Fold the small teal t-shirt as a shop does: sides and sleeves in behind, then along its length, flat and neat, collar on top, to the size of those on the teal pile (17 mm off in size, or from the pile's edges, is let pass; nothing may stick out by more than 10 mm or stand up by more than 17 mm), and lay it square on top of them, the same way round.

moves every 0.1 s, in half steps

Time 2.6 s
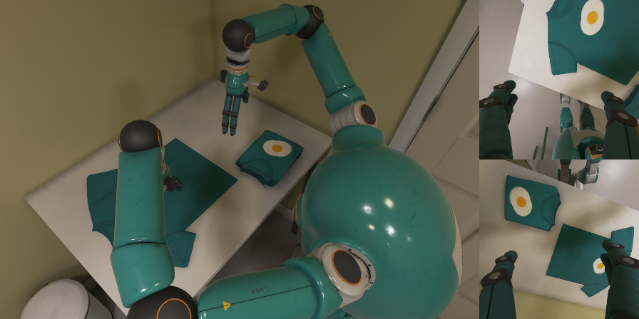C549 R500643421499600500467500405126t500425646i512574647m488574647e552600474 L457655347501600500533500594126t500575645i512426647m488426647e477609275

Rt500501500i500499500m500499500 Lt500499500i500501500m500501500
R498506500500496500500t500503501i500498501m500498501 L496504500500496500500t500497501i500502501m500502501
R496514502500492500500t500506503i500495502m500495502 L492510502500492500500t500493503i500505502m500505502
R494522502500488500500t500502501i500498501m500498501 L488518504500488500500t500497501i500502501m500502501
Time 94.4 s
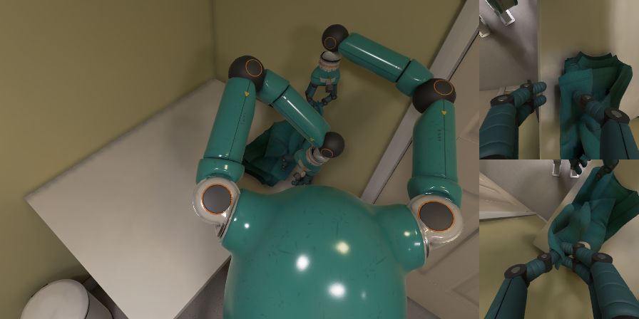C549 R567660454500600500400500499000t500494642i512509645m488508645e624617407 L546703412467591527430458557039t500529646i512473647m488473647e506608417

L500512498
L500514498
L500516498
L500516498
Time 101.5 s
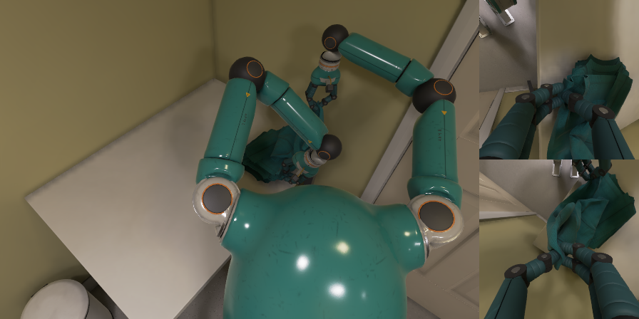C549 R567660454500600500400500499000t500494642i512509645m488508645e624617407 L545706412467591527430458558000t500511645i512500647m488500646e506609417

hold
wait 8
R500500500500502500500 L500498500
R500500500500504500500 L502494500500502500500
R500500500500504500500 L502492498
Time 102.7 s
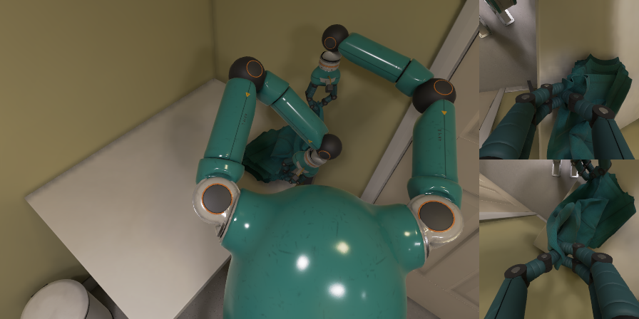C549 R567660454500600500400500500000t500494642i512509645m488508645e624617407 L545705412467591527430458558000t500511645i512500647m488500646e506608417

R500498500500504502500 L500492498500502500500
R500498500500504502500 L500490500500504500500
R502498500500506502500 L500486500m500518490
R502498500500506500500 L500484498500502500500
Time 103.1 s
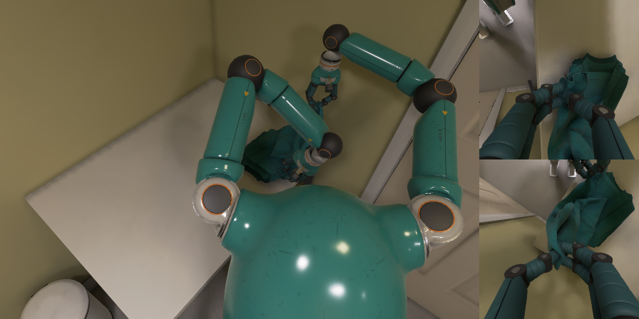C549 R568660454499600500400499504000t500494642i512509645m488508645e625617407 L545703412468591528432458560000t500511645i512500647m488500646e505607417

R502498500500506500500 L500484498500504500500
R500496500500506502500 L500482498500504500500
R502496500500506502500 L500480498500504500500
R502496500500506502500 L500478498500504500500
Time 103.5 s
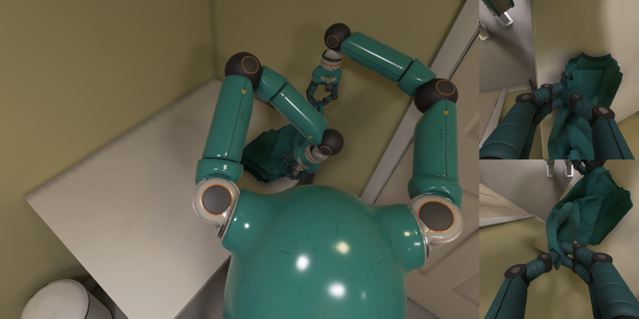C549 R568659454498600500400498508000t500494642i512509645m488508645e625616406 L545699412469591529433458561000t500511645i512500647m488500646e504604415

R502496500500506502500 L500474498500504500500
R502494500500506502500 L498472498500504500500
R502494498500508502500 L498472496500504500500
R504492498502512502500 L496470496500506500500
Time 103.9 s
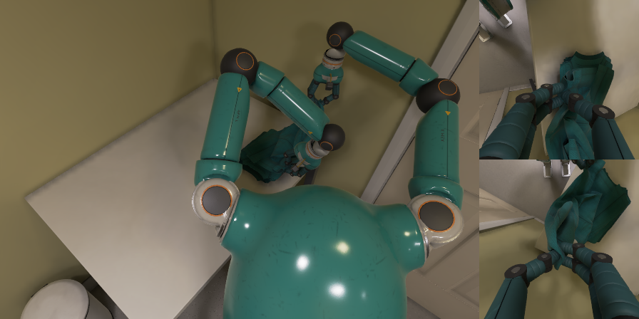C549 R568658454496600500401496513000t500494642i512509645m488508645e626616406 L545693411470591530435458564000t500511645i512500647m488500646e501601414

R504490500502518504500 L490466498500510502500
R506488500502520506500 L482460498500512502500
R508486498502522508500 L478456500500512500500
R508484496502522508500 L472452502500512500500
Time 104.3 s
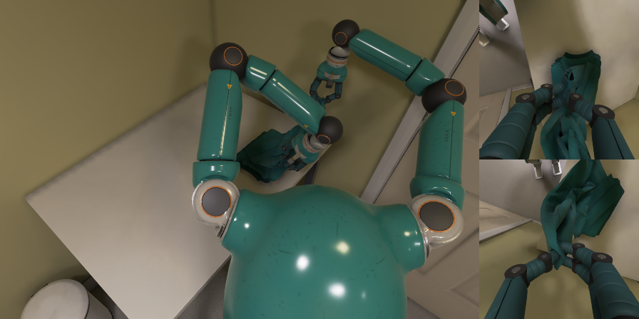C549 R570656454492600503404492528000t500494642i512509645m488508645e630615404 L542684411472591532441458569000t500511645i512500647m488500646e494596412

R508482498502522506500 L466450502500510500500e440484489
R508480498502522506500e516486488 L462448502500510500500e434496495
R510480498502522508500e520484486 L460446504500512502500e430498493
R510478498504522508500 L460448508500512502500e432506495
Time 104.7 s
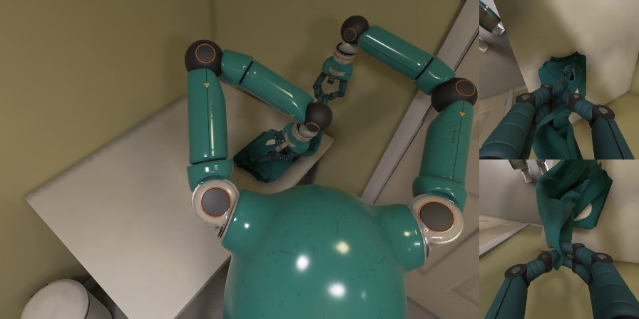C549 R571651454487599506411486543000t500494642i512509645m488508645e634613402 L534673412476591534447458574000t500511645i512500647m488500646e479594410

R510478496504522506500 L462450508500512502500e436508495
R510476496504524506500 L464450510502512502500
R510476498506524508500 L466452512504512502500
R512476496506524508500 L466454512502510502500
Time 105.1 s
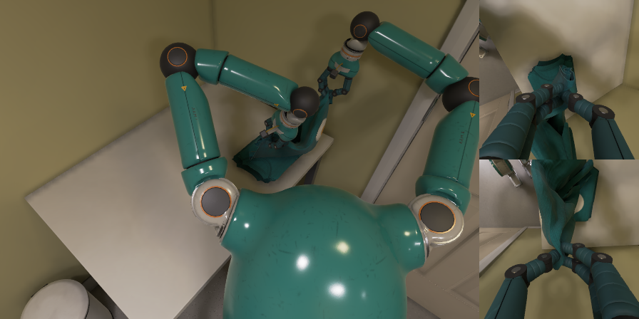C549 R573646453484598513421480557000t500494642i512509645m488508645e638610399 L526662414478590537455457578000t500511645i512500647m488500646e466594407

R512472496508524508500 L464452514502510502500
R510472496508524508500 L462452516502510502500
R512472496506524506500 L462454518504510502500
R512472496506524506500 L464456516504510502500
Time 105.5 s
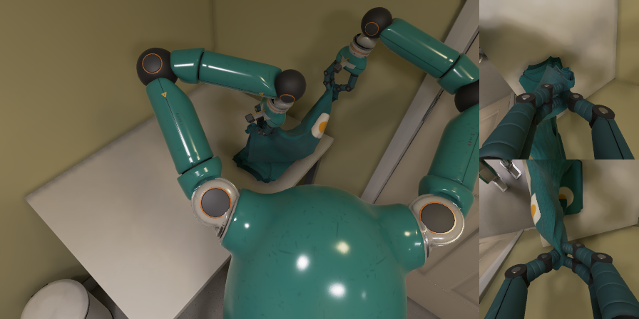C549 R576640452482596521434472570000t500494642i512509645m488508645e642608395 L518651418481589541461455581000t500511645i512500647m488500646e454595401

R510472496506524508500 L466456516502510502500
R510472496506522508500 L468458516502512502500
R510474496508522506500 L470460516504510502500
R510474494508520504500 L474462514504508502500
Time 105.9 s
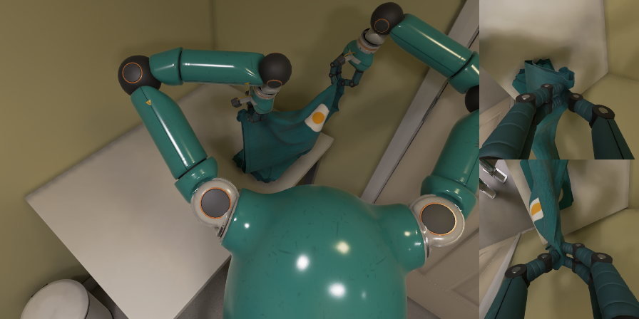C549 R578634452481593530449465578000t500494642i512509645m488508645e646606391 L511642422483588544469453583000t500511645i512500647m488500646e445597396

R510474494508518504500m500485493 L476462514504508502500
R510476496508518504500 L478464516504508502500e478500478
R508478496508518502500 L480466516502508502500
R508478496508516502500 L480468516502508500500
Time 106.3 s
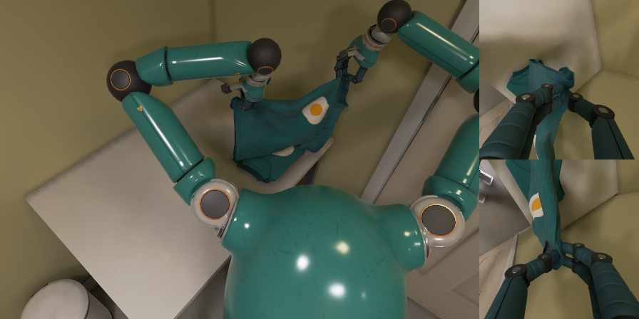C549 R580629451483591538461458582000t500494642i512509645m488508645e648604388 L506634425485587547474451583000t500511645i512500647m488500646e441597392

R508478496508516504500 L482468516504508500500
R506480496506516504500e504486486 L484472514504506502500
R506482496506514502500e502484486 L486472514504506502500
R508482496506514502500 L486474516502506500500
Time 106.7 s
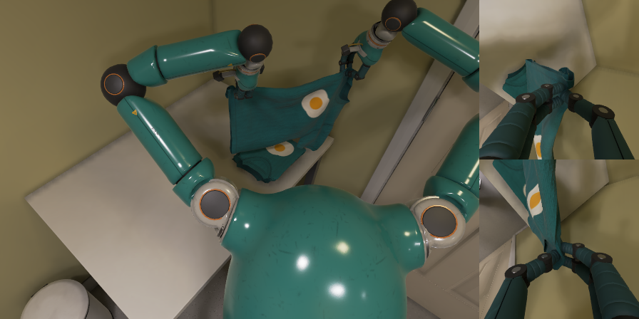C549 R582624450486588545472453584000t500494642i512509645m488507645e648601385 L502627429488586550479449583000t500511645i512500647m488500646e438598390

R508482496506514502500 L486476514502506500500
R506482496506512502500 L488478514502506502500
R504486498506510502500 L490480512502504502500
R504486498506510502500 L492482512502504500500
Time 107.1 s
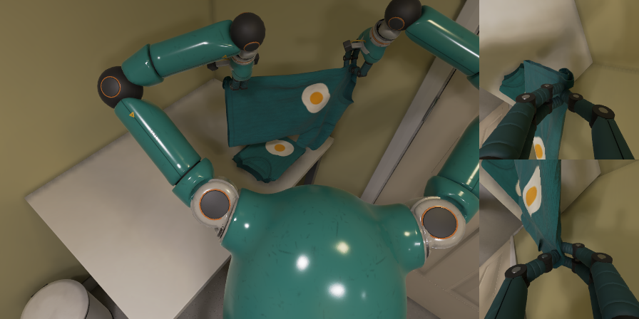C549 R583621449489586549480449584000t500494642i512509645m488507645e649599383 L500623432489585551483448584000t500511645i512500647m488500646e437599389

R504488498504510502500 L494484510502504500500
R502492498 L496490506502502500500
hold
hold
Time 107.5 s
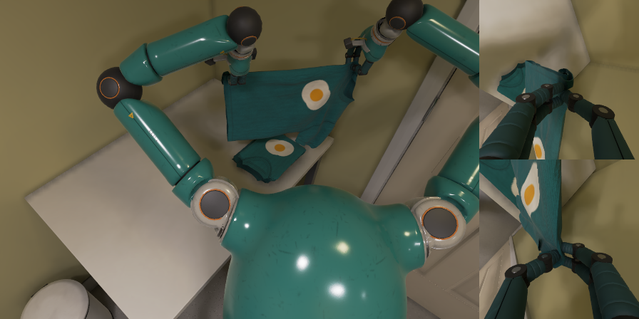C549 R584619449490585552485447583000t500494642i512509645m488507645e649598383 L499620433490585552484447583000t500511645i512500647m488500646e436599389

hold
B499500502
B497500509
B495501520
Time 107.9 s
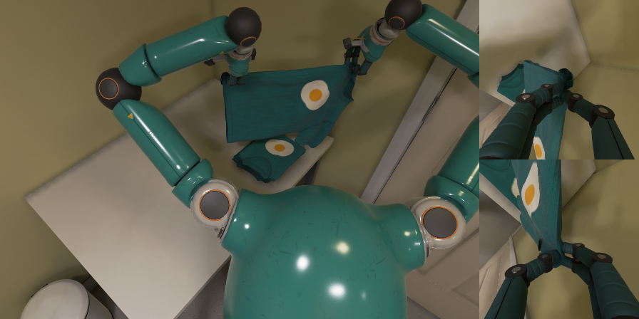C549 R582619449490585552484447583000t500494642i512509645m488507645e648598383 L497620433490585552484447583000t500511645i512500647m488500646e435599387

B492501531
B490502540
B487502548
B485502556
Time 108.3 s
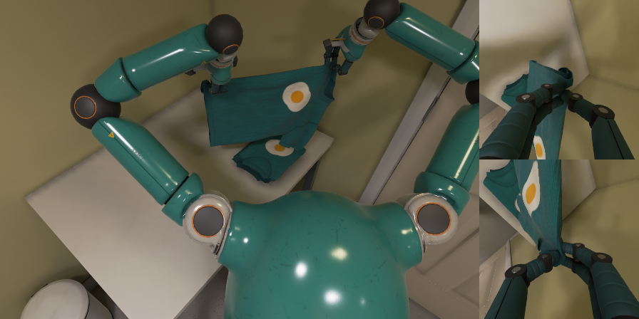C549 R566619449484585550474447581000t500494642i512509645m488507645e639598391 L483620422484585551474447581000t500511645i512500647m488500646e427599370

B484502563
B482502569
B481502573
B480502577
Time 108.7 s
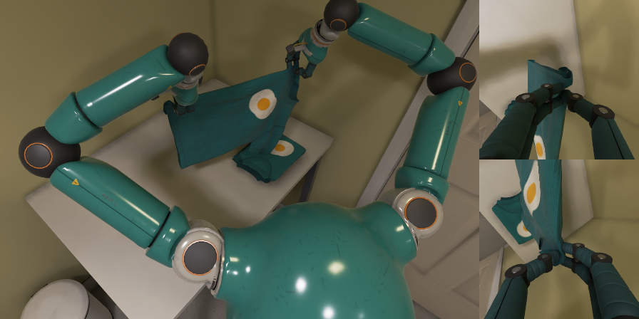C549 R541619444475585546460447575000t500494642i512509645m488507645e620598401 L464620403475585547460447575000t500511645i512500647m488501646e417599337

B479502579
B479502578
B480502577
B481502574
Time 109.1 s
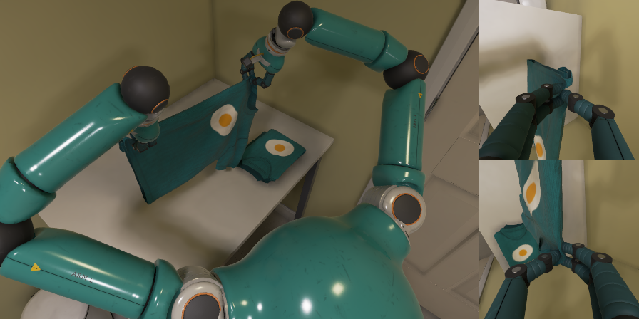C549 R509619430465585539443447563000t500494642i512508645m488507645e596598408 L444620372465585540443447563000t500510645i512500647m488501646e414599297

B481502571
B483502565
B485502559
B486502552
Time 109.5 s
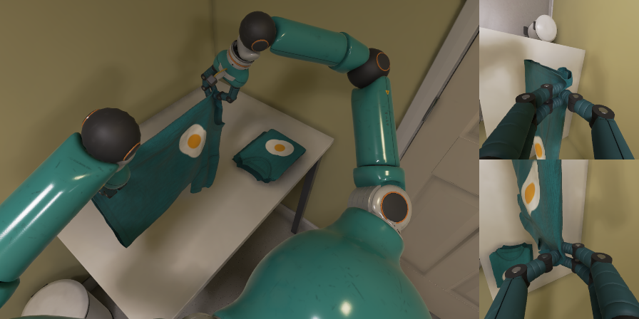C549 R482618410457585530430447548000t500494642i512508645m488507645e575598409 L433620339456585530430447548000t500510645i512500647m488501646e420599264

B488501544
B491501535
B494501525
B497501514
